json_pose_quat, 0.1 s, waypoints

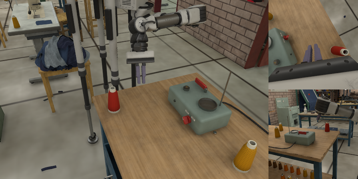R 435 -513 181, 25 -44 -86, -87 -50 1, 9. Camera 685 -1196 671, -31 74 -59, 92 39 0
{"arm": {"position": [0.435, -0.513, 0.181], "rotation": [0.133, 0.836, -0.481, 0.226], "gripper": 0.009}}

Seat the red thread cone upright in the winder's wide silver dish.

{"arm": {"position": [0.398, -0.513, 0.179], "rotation": [0.131, 0.838, -0.478, 0.227], "gripper": 0.042}}
